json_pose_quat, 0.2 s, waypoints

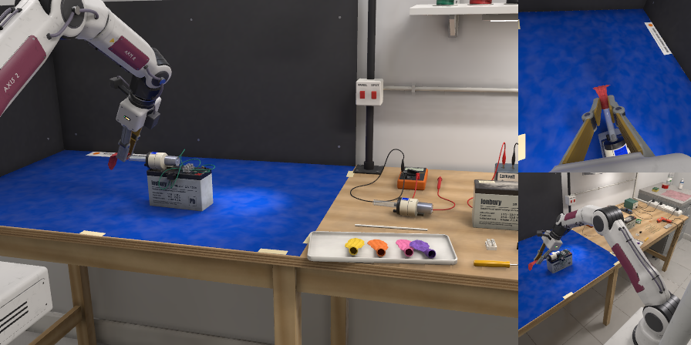R 735 77 915, 30 49 -82, 95 -13 27, 16. Camera -638 -737 1310, 91 30 -28, 31 -95 -3
{"arm": {"position": [0.735, 0.077, 0.915], "rotation": [0.081, -0.693, -0.654, -0.292], "gripper": 0.016}}

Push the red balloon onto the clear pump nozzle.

{"arm": {"position": [0.735, 0.074, 0.912], "gripper": 0.000}}
